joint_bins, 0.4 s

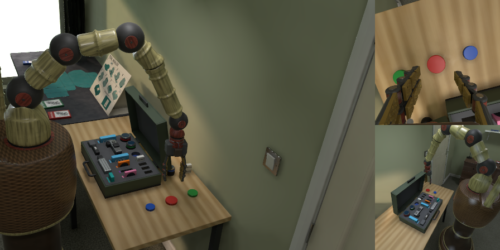R joints 20 42 25 87 -9 27 98, 584 -221 150, -3 -6 -100, -94 34 1, 63. Torso joints 438. Base. Camera -273 -1370 1209, 54 69 -48, 82 -57 10

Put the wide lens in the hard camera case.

113 155 113 88 143 160 188 121 128 128 128 128
